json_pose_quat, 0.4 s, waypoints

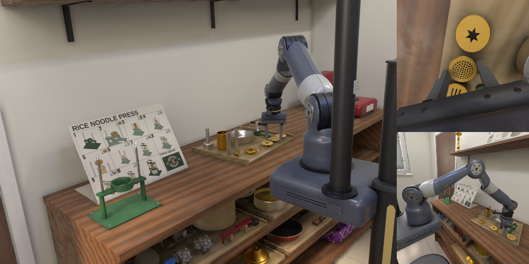R 526 -373 38, 0 -1 -100, 80 60 0, 54. Base. Camera -468 1009 597, 71 -64 -29, -68 -73 -7
{"arm": {"position": [0.526, -0.373, 0.038], "rotation": [0.002, 0.445, 0.895, -0.003], "gripper": 0.054}, "base": [0.000, 0.000, 0.000]}

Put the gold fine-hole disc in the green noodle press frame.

{"arm": {"position": [0.538, -0.328, 0.135], "rotation": [0.034, 0.387, 0.921, -0.007], "gripper": 0.045}, "base": [0.000, 0.000, 0.001]}
